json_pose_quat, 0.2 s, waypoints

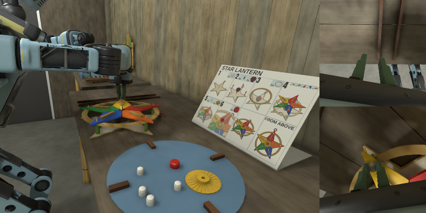R 524 74 76, 1 -1 -100, 77 -64 1, 16. L 397 337 158, -1 0 -100, -20 -98 0, 28. Base. Camera 265 -899 338, 43 85 -30, 90 -44 3
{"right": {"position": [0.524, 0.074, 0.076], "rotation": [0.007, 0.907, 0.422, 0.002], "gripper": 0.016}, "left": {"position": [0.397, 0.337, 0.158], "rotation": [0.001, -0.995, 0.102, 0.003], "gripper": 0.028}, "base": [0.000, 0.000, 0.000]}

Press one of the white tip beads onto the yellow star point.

{"right": {"position": [0.524, 0.074, 0.066], "rotation": [0.015, 0.906, 0.422, 0.000], "gripper": 0.000}, "left": {"position": [0.397, 0.337, 0.157]}, "base": [0.001, 0.000, 0.000]}
